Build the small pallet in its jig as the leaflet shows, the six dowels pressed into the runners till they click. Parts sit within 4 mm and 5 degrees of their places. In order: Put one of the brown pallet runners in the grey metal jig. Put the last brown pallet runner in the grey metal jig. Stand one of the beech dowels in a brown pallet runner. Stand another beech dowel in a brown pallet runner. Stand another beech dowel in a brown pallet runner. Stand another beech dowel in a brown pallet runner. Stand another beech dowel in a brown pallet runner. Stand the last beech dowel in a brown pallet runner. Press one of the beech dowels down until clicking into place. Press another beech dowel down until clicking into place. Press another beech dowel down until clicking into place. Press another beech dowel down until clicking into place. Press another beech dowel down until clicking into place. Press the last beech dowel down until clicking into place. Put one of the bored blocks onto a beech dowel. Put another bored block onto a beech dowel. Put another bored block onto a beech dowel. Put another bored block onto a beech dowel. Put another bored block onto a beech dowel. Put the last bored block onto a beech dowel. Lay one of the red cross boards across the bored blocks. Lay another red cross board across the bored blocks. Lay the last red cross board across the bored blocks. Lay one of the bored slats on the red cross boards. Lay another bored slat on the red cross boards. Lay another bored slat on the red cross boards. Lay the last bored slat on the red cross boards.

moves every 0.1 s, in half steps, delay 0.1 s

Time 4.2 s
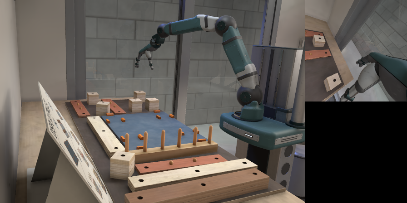C514 R491548659500600499422500563096t515488623i521606624m504606625e585488589

hold
Rm500498500
Ri498500500m500481499
Ri496500500m500456485
Ri495500500m501445462
Rm502460457
Ri498500500m502483470
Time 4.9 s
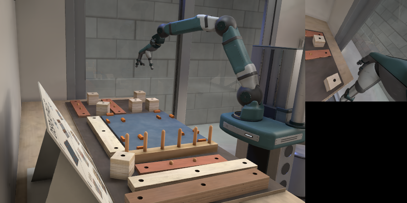C514 R491548659500600499422500563075t515488623i517605624m505552599e585488589

Rm501496488
Rm500499494
Rt500501500i500499500m500500495
R493502485502496499500t500512501i500489501
R486502462503490501500t500513501i500487501
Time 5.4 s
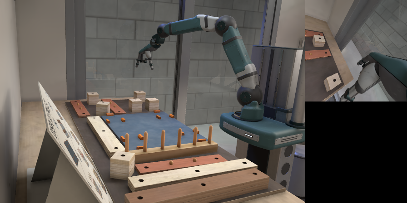C514 R491548659500600499422500563069t515489623i516604624m506543575e585488589

R476504435504482500500t500506501i500494501
R468506409506474499500t500516501i500484501m500500497
R464510395508470498500t500506501i500494501m500500499
R465510390509470499500t500516500i500484500m500500498
R469508388507470500500t500496499i500503499m500500502
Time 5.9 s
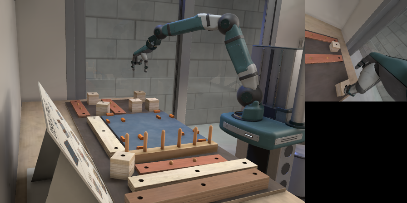C514 R484549639500600505411498545042t515507625i516585626m506543573e587485583

R471508384507468500500t500506499i500495499m500501500
R476508381507468500500t500493499i500509499m500500502
R481508380508468502500m500500501
R483510381508468502500
R486510382507468500500
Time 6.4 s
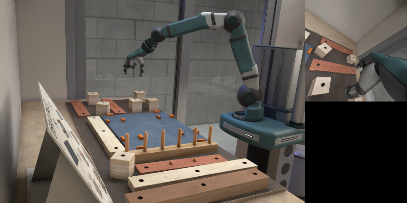C514 R478552611497599513402495518045t515506624i515588625m506544574e590483575

R491510381507468500500
R494510379508466502500
R498508379509466504500
R501510380508466502500
R504510380508466502500
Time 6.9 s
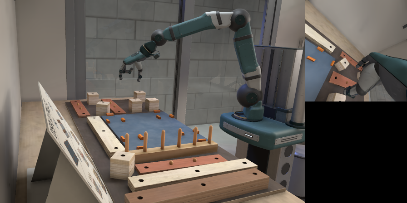C514 R476554582491598519401493488047t515505624i515589625m506544574e594481569

R506510379508466505500
R508510380508466505500
R513510379508466505500
R516510380508466505500
R517510382508466505500
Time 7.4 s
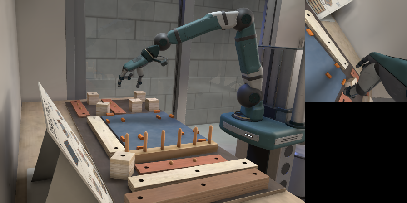C514 R478557553481595523409492458047t515505624i515589625m506544574e596481564

R518510381508466505500
R521512381508466505500
R524512382506466506500
R527510383506468506500
R528510384506468506500
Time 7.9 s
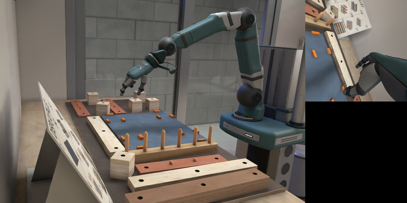C514 R483559524469592523426492433047t515505624i515589625m506544574e596481560

R529510383507468507500
R532512384505468509500
R535510385505468509500
R537510388505468509500
R539510387505468509500
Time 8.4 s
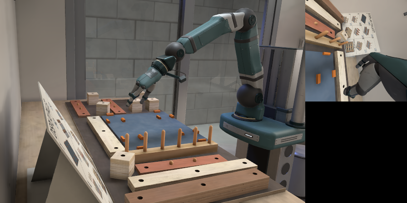C514 R490562495457588518449493414047t515504624i515589625m506544574e595482554

R542510389504470507500
R545510390504470507500
R546510392504470510500
R549510392504472510500
R553508395502472508500
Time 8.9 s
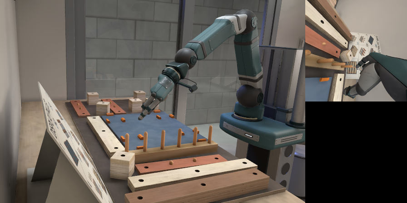C514 R499564468447584509475495403047t515504624i515589625m506544574e593484546

R556510396502472508500
R558514399502472508500
R560524402502474508500
R562530406501474509500
R564536409501474509500
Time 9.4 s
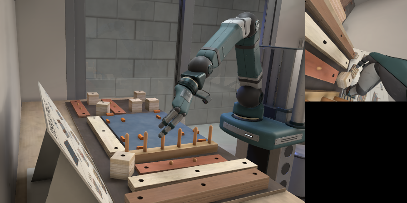C514 R513568442440580498499497400047t515504624i515589625m506544574e591487536

R566540413501476509500
R567542414501476509500
R569540418500476507500
R571538421500478507500
R563534431500480507500
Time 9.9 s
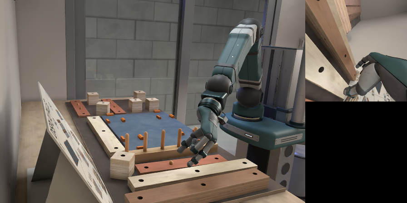C514 R529578420435575486520499402047t515504624i515589625m506544574e592493524

R553528444501484506500
R535516465499490503500
R518506484
hold
hold
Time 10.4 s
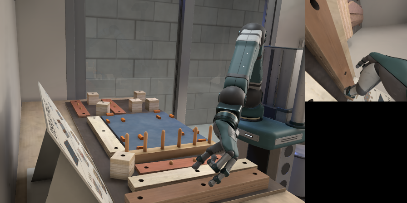C514 R538583410435573480530500405047t515504624i515589625m506544574e593498516

hold
R502502499
Re498496497
hold
Re496486493
Re496482490
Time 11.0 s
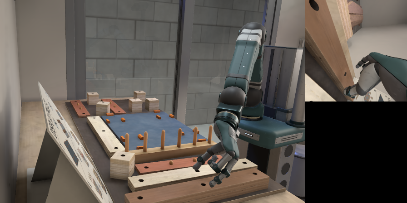C514 R538583409435573479530500405047t515504624i515589625m506544574e593497516

Re494478487
Re494478487
Re493476485
Re492476484
Re492476484
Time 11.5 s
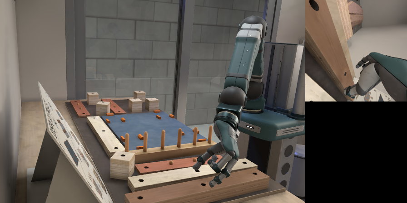C514 R538583409435573479530500405047t515504624i515589625m506544574e591492513

Re492476484
Re492476484
Re492478484
Re492478484
Re492478484
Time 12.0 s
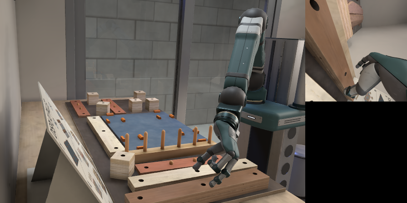C514 R538583409435573479530500405047t515504624i515589625m506544574e589486508

Re493480485
Re494484487
Re496488490
R500498500e496490493
Re498492497
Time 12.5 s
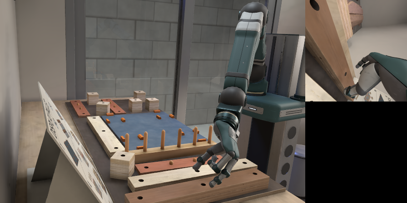C514 R538583409435573479530500405047t515504624i515589625m506544574e588481505

hold
hold
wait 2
R501514502501498502500
R501528502
R501532502
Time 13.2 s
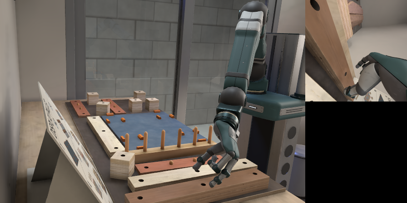C514 R538584409434573479530500405047t515504624i515589625m506544574e587481504

R501528502
R501522502
R500518500
R500512500
hold
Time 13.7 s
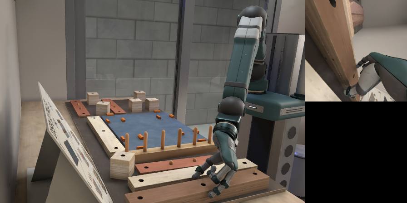C514 R538591410434572479531500405047t515504624i515589625m506544574e586485501

hold
hold
Rt500506500i500494500
hold
Rt500506500i500494500
Rt500505500i500494500
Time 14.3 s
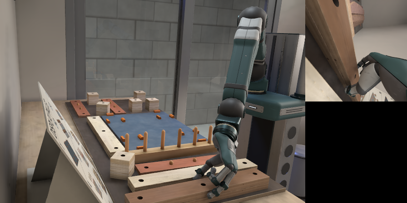C514 R538592410434572479531500405039t515509624i516584625m506544574e586485501

Rt500504500i500494500
Rt500503500i500495500
Rt500501500i500497500
Rt500507500i500492500m500500498
Rt501514499i501486499m500500497
Rt501516498i501485498m500500497
R498486501t501517497i501483497m500500497
R498464501t501517498m500500497
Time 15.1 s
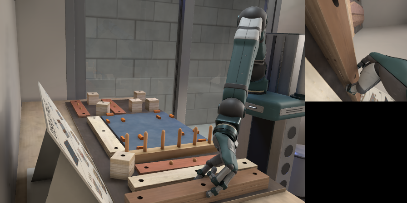C514 R538592410434572479531500405033t515513624i515579626m506544572e586485501

R493438511501504497500m500500497
R485420528499508494500i502483497m500500497
R473414547499514491500
R463420562500518488500m500500497
R456428574499522487500
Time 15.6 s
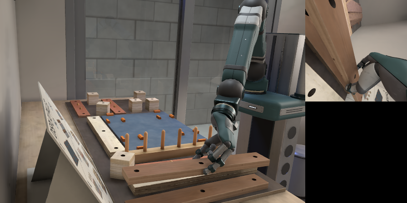C514 R536577415436575482525499403032t515513624i515578625m506544567e588475509

R453436580499524487500m500500497
R451440584499526484500
R449442585499528484500
R446448587498530485500m500501499
R443458591498530485500
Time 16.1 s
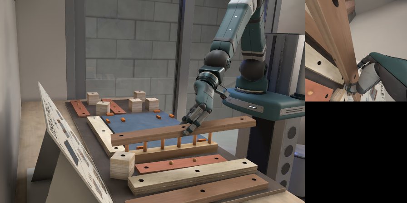C514 R525560435444582495504496400032t515513624i515578625m506544564e589462525

R443468594498532485500
R442474597497534483500
R442480597495534484500
R442482597496534486500
R442484597496534486500
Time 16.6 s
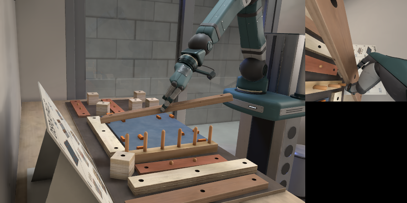C514 R512553459456589506475494403033t515513625i515578625m506545563e589456538

R443482594494534487500
R443484594494536487500
R444484593494536487500
R444484593494534487500
R445482595494534490500
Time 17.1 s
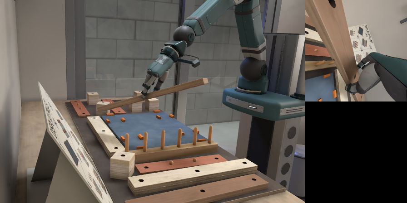C514 R499549482470595513446494416033t515513625i515578625m506545563e589454546

R445484595494534490500
R447484593493536488500
R446484592493536488500
R447484593492534491500
R447484593492534491500t499517497
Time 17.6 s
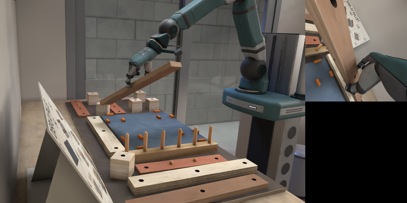C514 R487545505485598513422496438033t515513625i515578625m506545563e586454552

R449484592492534491500
R451490591492534491500
R453500588493532493500
R463516570494524494500
R478536541498514497500
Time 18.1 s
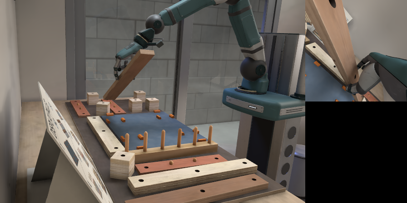C514 R475543527496600509407500464033t514513624i515578625m506545563e581455557

R492548517
R497550507
R500536504t502517498
hold
hold
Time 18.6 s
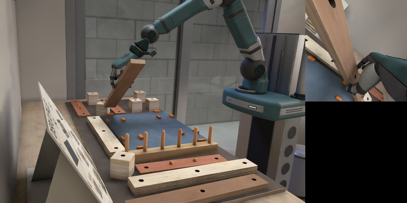C514 R472554533499600508405501470033t514513624i515578625m506545563e575458557

hold
hold
R501516494498502501500
R503530493497502499500
R503534493497502499500
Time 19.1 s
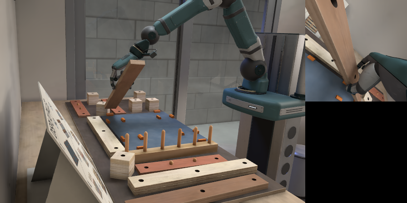C514 R472555533498600507405500470033t514513624i515578625m506545563e574458557

R502528496
R502522499
R501520497
R503526489
R506534480497500499500
